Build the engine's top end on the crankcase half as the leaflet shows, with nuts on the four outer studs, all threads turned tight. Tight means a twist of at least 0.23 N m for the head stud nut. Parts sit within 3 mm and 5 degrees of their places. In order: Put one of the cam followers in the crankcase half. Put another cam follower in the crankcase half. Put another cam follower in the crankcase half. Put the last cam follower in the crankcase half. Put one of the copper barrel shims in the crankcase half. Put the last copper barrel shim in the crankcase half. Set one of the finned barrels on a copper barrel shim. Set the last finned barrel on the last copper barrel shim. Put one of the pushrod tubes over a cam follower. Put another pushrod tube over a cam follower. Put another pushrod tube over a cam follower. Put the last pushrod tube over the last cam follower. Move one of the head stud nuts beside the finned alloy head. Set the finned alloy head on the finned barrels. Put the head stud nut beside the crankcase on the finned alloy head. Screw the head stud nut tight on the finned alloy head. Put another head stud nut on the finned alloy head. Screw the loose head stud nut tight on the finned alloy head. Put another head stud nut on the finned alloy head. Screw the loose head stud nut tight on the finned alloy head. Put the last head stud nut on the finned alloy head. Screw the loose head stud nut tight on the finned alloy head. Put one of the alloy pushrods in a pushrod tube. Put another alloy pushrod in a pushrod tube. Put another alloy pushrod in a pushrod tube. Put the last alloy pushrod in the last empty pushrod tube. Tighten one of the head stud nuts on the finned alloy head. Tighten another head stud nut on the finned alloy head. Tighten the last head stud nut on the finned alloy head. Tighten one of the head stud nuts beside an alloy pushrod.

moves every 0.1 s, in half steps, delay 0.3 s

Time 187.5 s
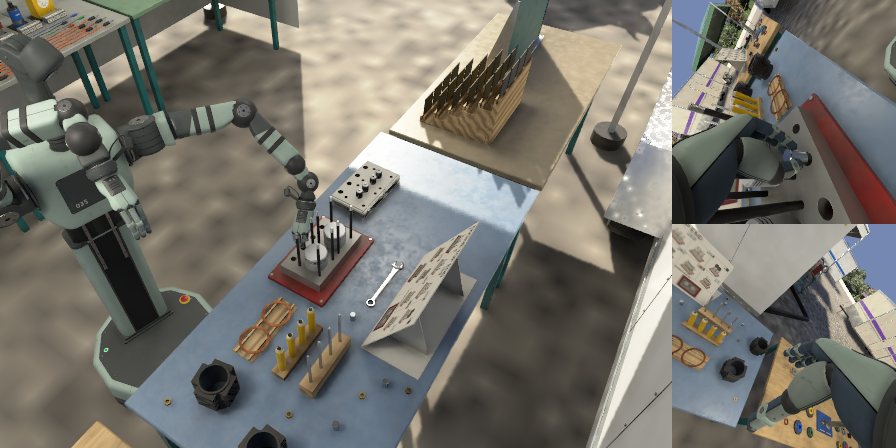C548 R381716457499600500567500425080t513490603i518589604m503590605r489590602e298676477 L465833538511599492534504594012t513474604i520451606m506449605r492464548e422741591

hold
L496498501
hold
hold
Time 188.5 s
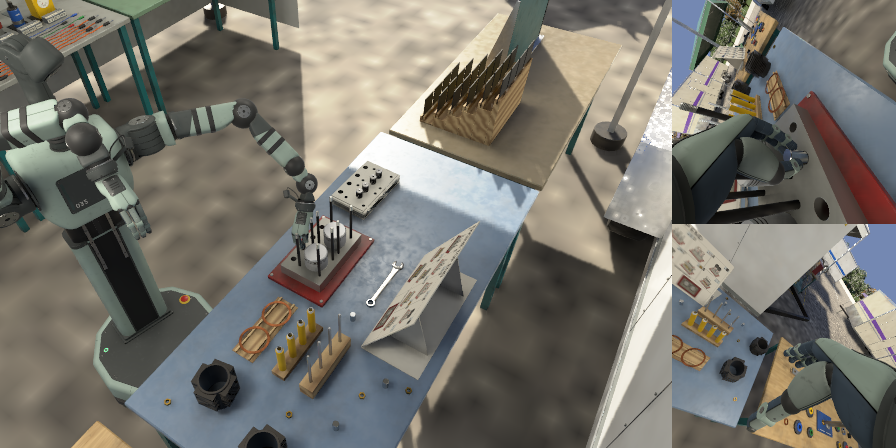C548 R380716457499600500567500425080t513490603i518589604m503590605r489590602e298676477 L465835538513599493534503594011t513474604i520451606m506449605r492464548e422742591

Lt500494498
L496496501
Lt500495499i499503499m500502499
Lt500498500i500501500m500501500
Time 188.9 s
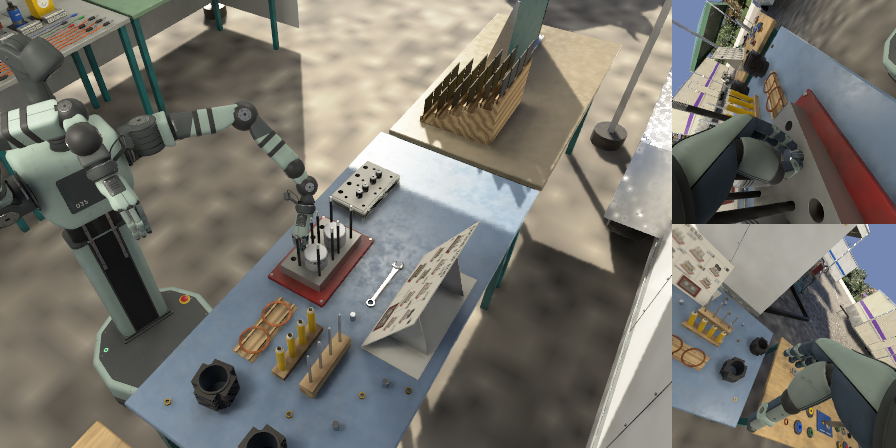C548 R381716457499600500567500425080t513490603i518589604m503590605r489590602e298676477 L465837538513599493534502594012t513474604i520451606m506449605r492464548e423743590

Lt501500500i500499500m500499500
Lt501500500
Lt500501500i500499500m500499500
Li500499500m500499500
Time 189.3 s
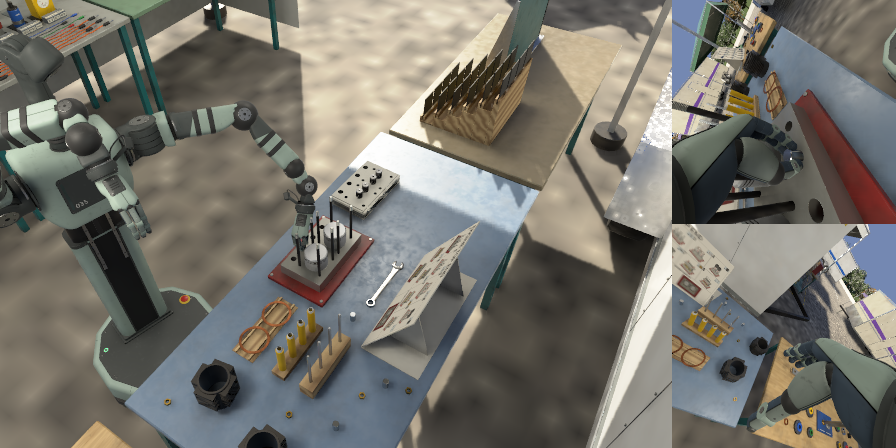C548 R380716457499600500567500425080t513490603i518589604m503590605r489590602e298676477 L465837538513599493534502594013t513475604i520450606m506449605r492464548e423743590

Lt500503500i500497500m500497500
Lt500504500i500494500m500496500r500501503
Lt499503500i500494500r500501504
Lt499501500m500498500r500502505
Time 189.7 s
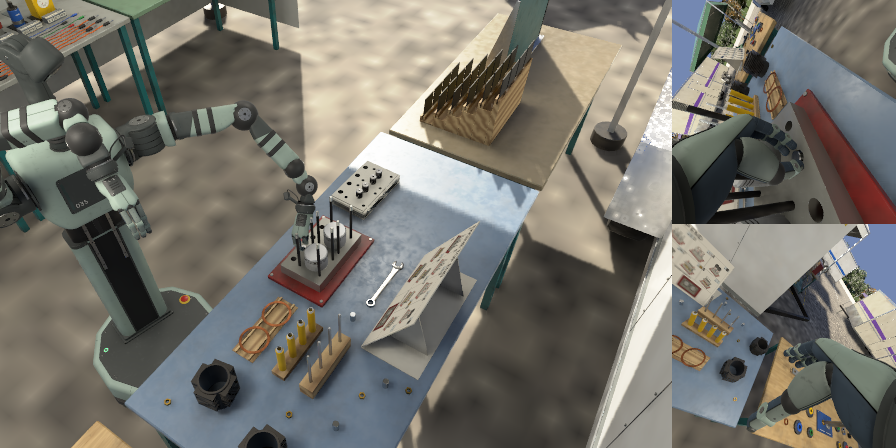C548 R381716457499600500567500425080t513490603i518589604m503590605r489590602e298676477 L465837538514599493534502594015t514476604i520449606m506447605r492464548e423743591

Lr500501505
L498486500
L498476500
L496474501r500500501
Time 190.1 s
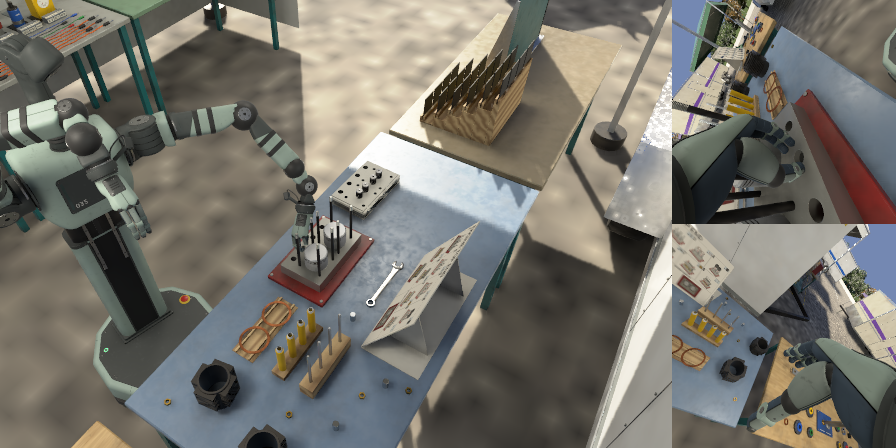C548 R381716457499600500567500425080t513490603i518589604m503590605r489590602e298676477 L465837538513599493534502594023t513479604i520443606m506443605r492466552e423743591

L494478501
L496486501
hold
hold
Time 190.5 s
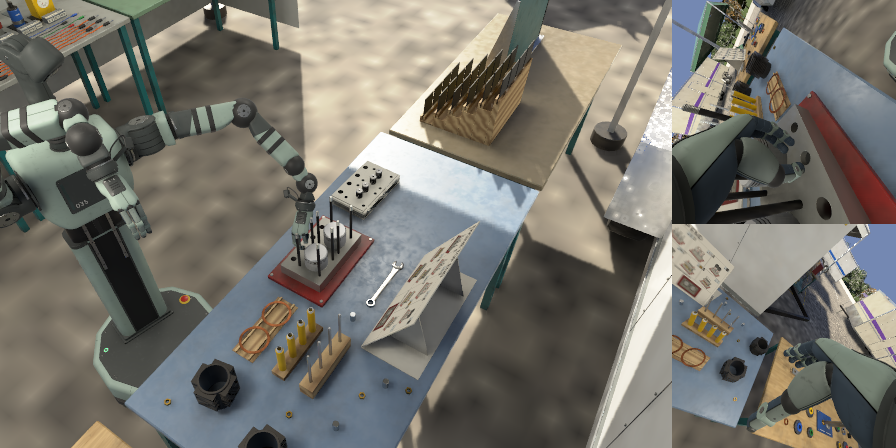C548 R380716457499600500567500425080t513490603i518589604m503590605r489590602e298676477 L465833538514599493534502594023t513479604i520443606m506443605r492466555e422740592

hold
R482514485500498500500 L498476500
R465530466498494500500 L496454499
R450542447498492500500 L494434499
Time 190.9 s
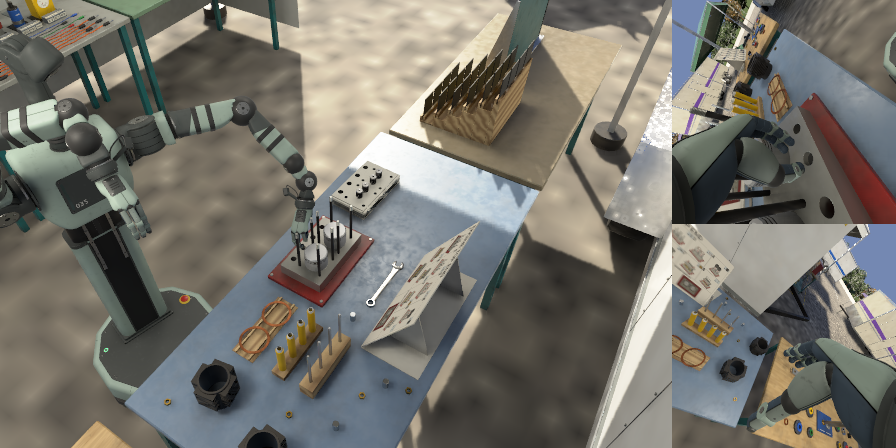C548 R381716457499600500567500425080t513490603i518589604m503590605r489590602e298676477 L465832538514599493534502594023t513479604i520443606m506443605r492466555e422740593

R441550438498492502500 L494422499
R440556435498492502500 L496414499
R442558436498490502500 L498410502500500502500e489480518
R442558436495490503500 L500408502
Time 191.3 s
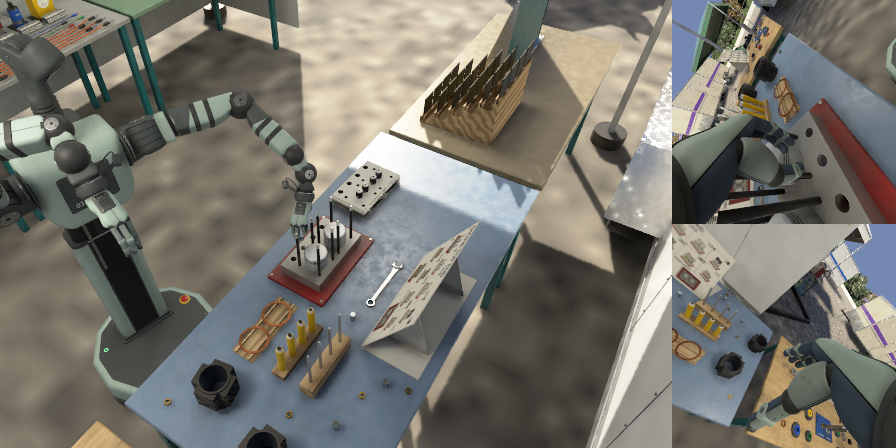C548 R371725447499600498570500429080t513490603i518589604m503590605r489590602e288677464 L465819538514599492534502594023t513479604i520443606m506443605r492466555e419735597

R442556436495490503500 L498408502
R440556435498490502500 L496412501
R438558433498490502500e446546448 L496420499
R438558433496492501500e447548453 L496436499
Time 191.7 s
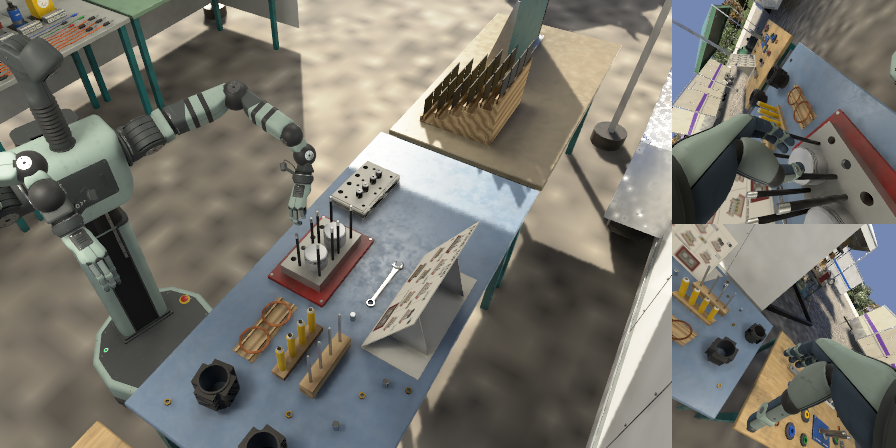C548 R359738432497600495576499435080t513490603i518589604m503590605r489590602e275683452 L465799538513599492534503594023t513479604i520443606m506443605r492466555e417730601

R440558433496492501500 L498456500
R442556436496490501500 L498478502
R442558436498490502500 L498492502
R440558435497490504500
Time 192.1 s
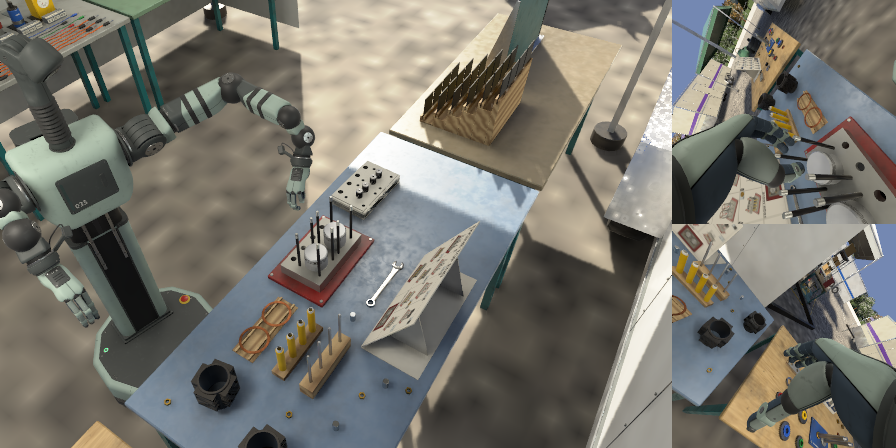C548 R347752417496600493580499440080t513490603i518589604m503590605r489590602e262693442 L465785538514599493534503594023t513479604i520443606m506443605r492466555e416725601

R440558435496490501500
R440558433496492501500
R438558435496492501500
R440558435496490501500e464556488
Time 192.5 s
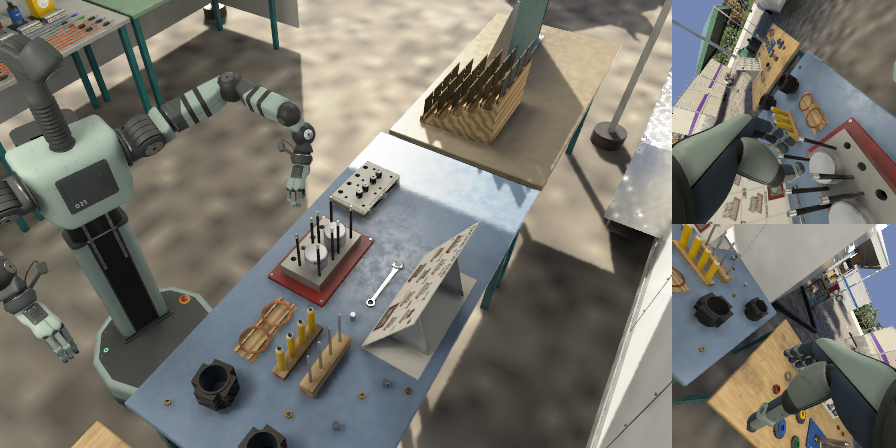C548 R334765403496599490585498447080t513490603i518589604m503590605r489590602e250705436 L465784538513599493534503594023t513479604i520443606m506443605r492466555e415724601

R440558435496490501500e469554491
R440558435496490501500e475546494
R441558438496490501500
R445564440496490501500
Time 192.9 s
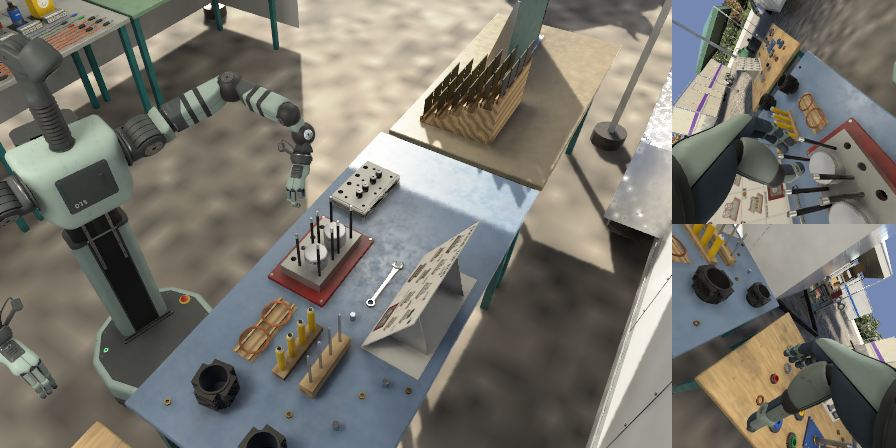C548 R322778388496599487589498454080t513490603i518589604m503590605r489590602e241717434 L465784538513599493534503594023t513479604i520443606m506443605r492466555e415724601

R448570445496490501500
R455578452496490501500
R464586462494490501500
R474590473494490501500
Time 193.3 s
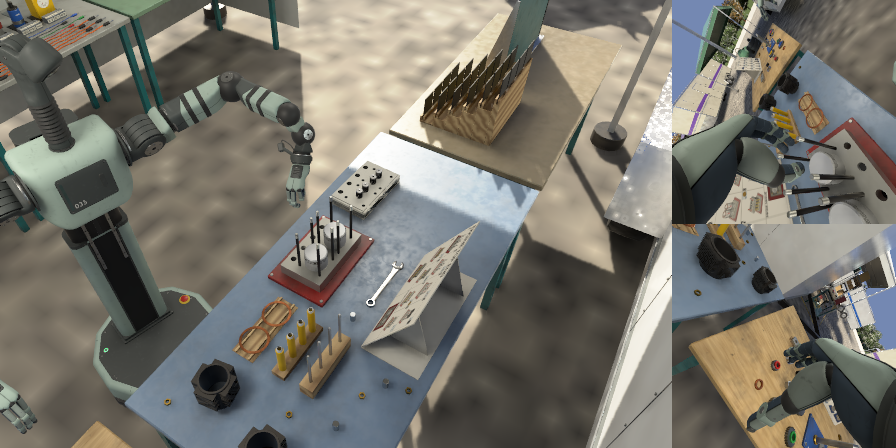C548 R310792374496599484592498461080t513490603i518589604m503590605r489590602e239725433 L465784538513599493534502594023t513479604i520443606m506443605r492466555e415724601

R482588485496490501500
R489572492496492499500
R496548499498494500500
R498524502
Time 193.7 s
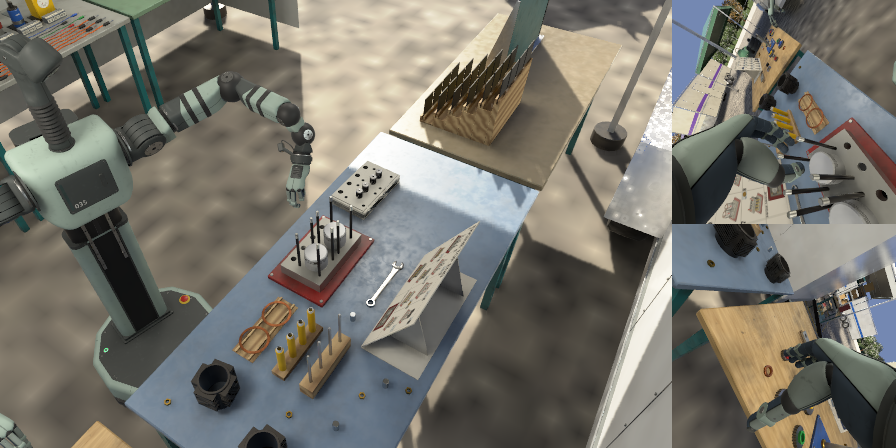C548 R304812367496598481595498468080t513490603i518589604m503590605r489590602e242732429 L465784538513599493534502594023t513479604i520443606m506443605r492466555e415724601

hold
hold
hold
hold
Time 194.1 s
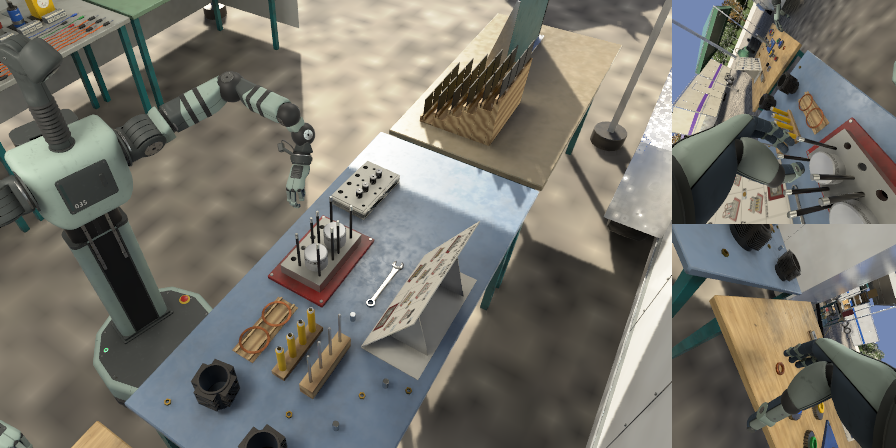C548 R304819366497598480596497471080t513490603i518589604m503590605r489590602e245734428 L465784538513599493534502594023t513479604i520443606m506443605r492466555e415724601

hold
hold
R498496502 L497500504
hold
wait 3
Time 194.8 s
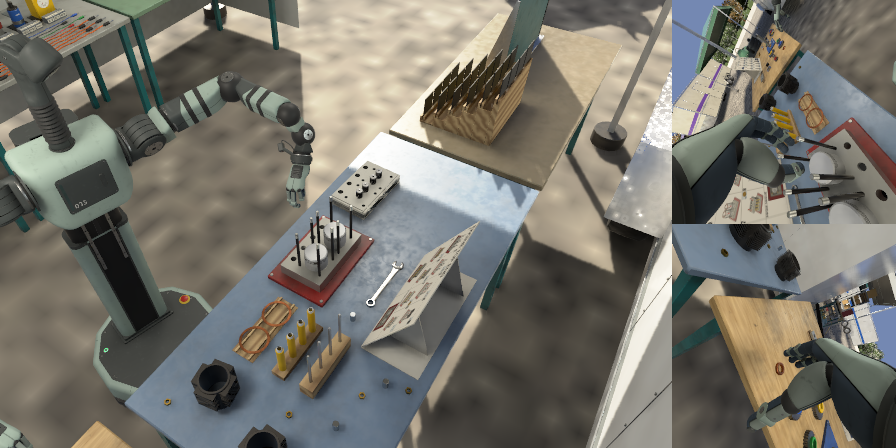C548 R304819366497598480596497471080t513490603i518589604m503590605r489590602e245734428 L465785538513599493534502594023t513479604i520443606m506443605r492466555e415724601

Rr500499500
Ri501500500m501500500r500483501
Ri502500500r501456489
Rm502500500r502447464
Rr502464455
Rr501487466
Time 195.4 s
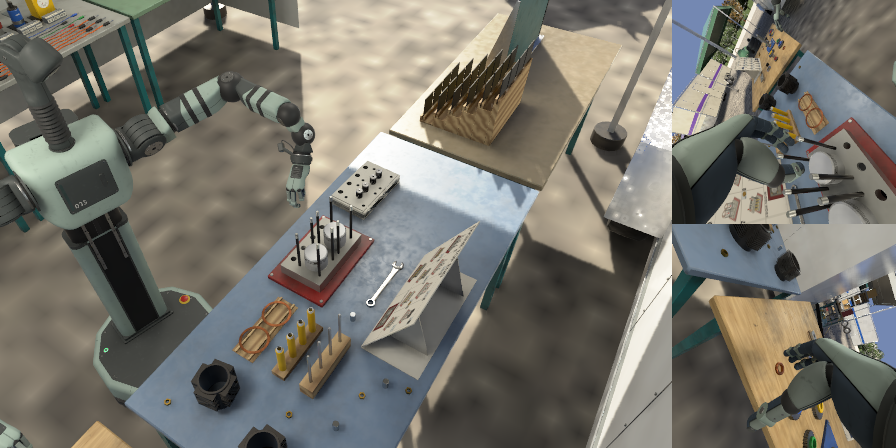C548 R304819366497598480596497471080t513490603i519589604m504590605r490570602e245734428 L465785538513599493534502594023t513479604i520443606m506443605r492466555e415724601

hold
Rr500500495
hold
B504500506
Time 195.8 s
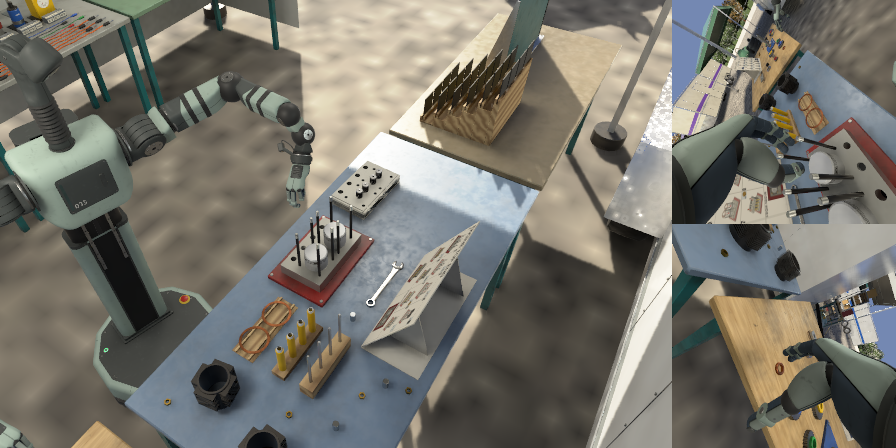C548 R304819366497598480596497471080t513490603i520589604m505590605r491534558e245734428 L465785538513599493534502594023t513479604i520443606m506443605r492466555e415724601

B510501516
B518501528
B525502539
B531503549
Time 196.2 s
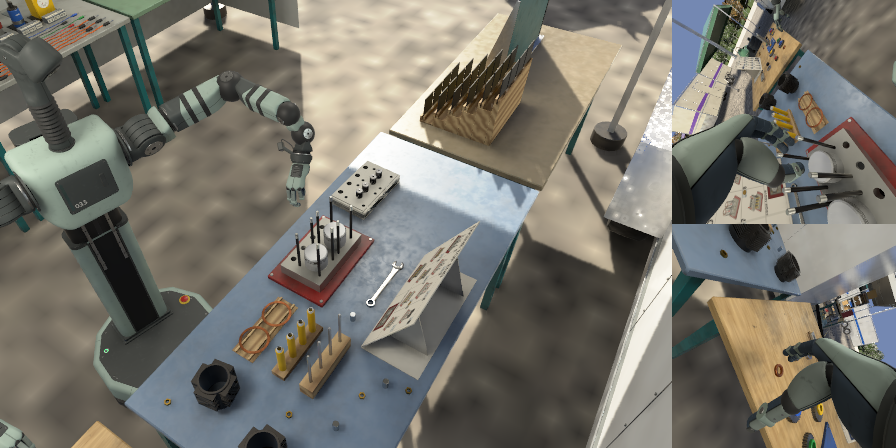C548 R308819366498598480596497473080t513489603i520589604m505590605r491534556e249734425 L466784541514599493532502595023t513479604i520443606m506443605r492466555e416724602

B536504557
B540504563
B543505569
B546505574
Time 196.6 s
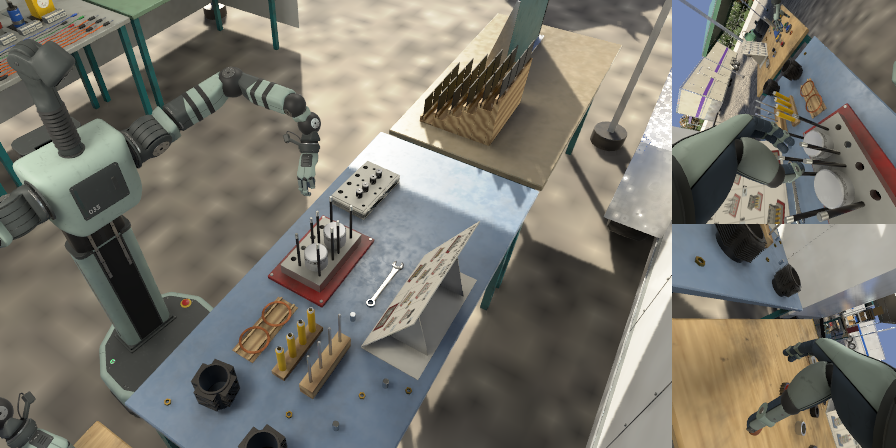C548 R345819359500598480599497487080t513489603i520589604m505590605r491534556e277734410 L475785556514599495518502598023t513479604i520443606m506443605r492466555e416724609

B548505576
B548506576
L500500502 B547506574
B544505571
